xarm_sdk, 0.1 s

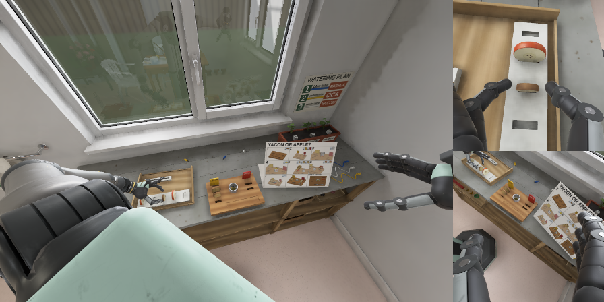R 514 -185 1295, 21 72 -66, 98 -10 19, 126, tips 0 -75 145, 23 74 147, 0 74 147, -23 74 147. L 282 584 832, 45 -51 -73, -75 -66 0, 47, tips 0 33 145, 23 -103 129, 0 -31 146, -23 -103 129. Base. Head 31 46. Camera 122 43 1636, 59 36 -72, 52 -85 0
right.set_servo_cartesian([513.7, -184.9, 1295.1, 163.6, -46.4, 96.2])
right.set_gripper_position(850)
right.move_thumb(0.0, -75.3, 145.1)
right.move_index(23.0, 73.6, 146.7)
right.move_middle(0.0, 73.6, 146.7)
right.move_ring(-23.0, 73.6, 146.7)
left.set_servo_cartesian([282.4, 584.5, 831.9, -179.9, -42.9, -48.5])
left.set_gripper_position(314)
left.move_thumb(0.0, 32.9, 144.8)
left.move_index(23.0, -102.6, 129.2)
left.move_middle(0.0, -31.4, 146.2)
left.move_ring(-23.0, -102.8, 129.0)
base.move(0.0, 0.0, 0.0)
head.move(31.4, 46.0)

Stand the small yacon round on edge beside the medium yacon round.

right.set_servo_cartesian([513.8, -184.4, 1295.3, 163.6, -46.4, 96.2])
left.set_servo_cartesian([281.9, 585.7, 811.6, -179.6, -42.6, -48.6])
left.move_thumb(0.0, 32.8, 144.7)
left.move_index(23.0, -102.7, 129.4)
left.move_middle(0.0, -31.3, 146.0)
base.move(0.0, 0.1, 0.0)
